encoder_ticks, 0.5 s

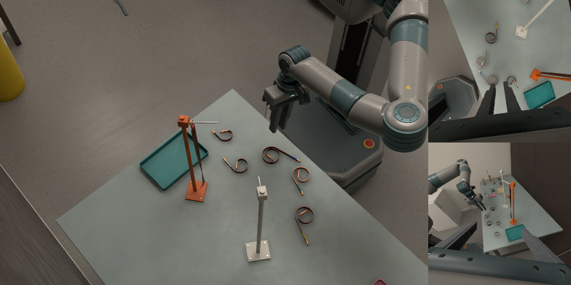R joints 79 40 -38 82 -66 97 -21, 652 -190 1303, -1 79 -61, 94 -20 -27, 128. L joints 99 48 -104 134 -104 84 173, 497 227 1020, 22 8 -97, 97 -9 21, 23. Torso joints 774. Camera 1094 871 2474, -25 -43 -87, -82 57 -5
2944,2500,1619,2981,1298,3148,1812,128,3171,2592,867,3578,862,3009,4020,23,774

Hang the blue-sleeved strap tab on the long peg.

2942,2500,1618,2981,1297,3148,1810,128,2979,2815,895,3586,786,2734,3976,26,775
